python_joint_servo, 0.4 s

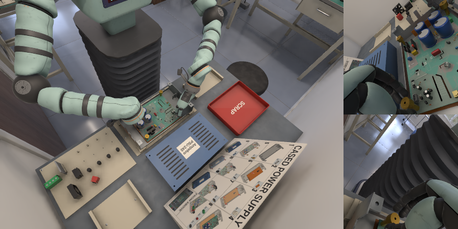R joints 39 48 -52 95 133 -119 -71, 331 -212 51, 0 0 -100, -93 36 0, 21, tips 13 22 105, 18 56 106, 3 56 106. L joints 52 25 -61 82 75 -58 7, 467 -26 51, -1 1 -100, -39 92 1, 20, tips 13 -22 104, 18 -55 105, 3 -55 105. Torso joints 323. Base. Camera 699 -352 731, -31 37 -88, 65 75 8
right.servo_j([0.677, 0.836, -0.910, 1.662, 2.317, -2.082, -1.241])
right.gripper.move(0.021)
right.move_thumb(0.013, 0.022, 0.105)
right.move_index(0.018, 0.056, 0.106)
right.move_middle(0.003, 0.056, 0.106)
left.servo_j([0.905, 0.429, -1.070, 1.426, 1.309, -1.017, 0.122])
left.gripper.move(0.020)
left.move_thumb(0.013, -0.022, 0.104)
left.move_index(0.018, -0.055, 0.105)
left.move_middle(0.003, -0.055, 0.105)
torso.move(0.323)
base.move(0.000, 0.000, 0.000)

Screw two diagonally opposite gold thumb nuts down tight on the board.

right.servo_j([0.801, 0.773, -1.069, 1.649, 2.377, -2.337, -1.415])
right.gripper.move(0.020)
right.move_thumb(0.013, 0.023, 0.105)
right.move_index(0.017, 0.056, 0.106)
left.servo_j([0.795, 0.372, -1.020, 1.554, 0.834, -1.205, 0.883])
left.move_thumb(0.013, -0.023, 0.104)
